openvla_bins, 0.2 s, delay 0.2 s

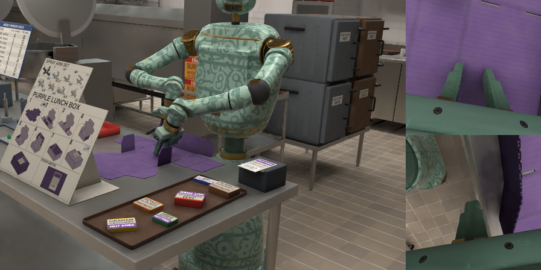R -153 -3 2050, -14 98 16, -67 3 -74, 0. L -167 65 1838, -40 74 55, 68 -17 71, 31. Base. Camera 1498, 4 -96 -28

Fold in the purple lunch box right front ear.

115 126 124 128 126 127 74 128 128 128 128 128 128 74 128 128 128
